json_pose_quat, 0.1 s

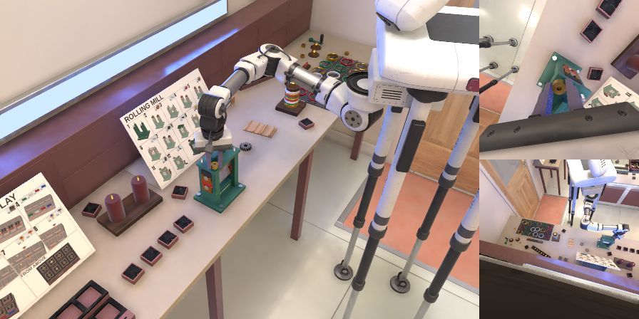R 677 202 200, -1 0 -100, 93 37 -1, 24. Base. Camera 380 1172 1110, 16 -73 -66, -98 -22 0
{"arm": {"position": [0.677, 0.202, 0.200], "rotation": [0.004, -0.562, -0.827, 0.001], "gripper": 0.024}, "base": [0.000, 0.000, 0.000]}

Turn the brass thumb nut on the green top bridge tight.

{"arm": {"position": [0.677, 0.202, 0.201], "rotation": [0.002, -0.761, -0.648, 0.001], "gripper": 0.020}}
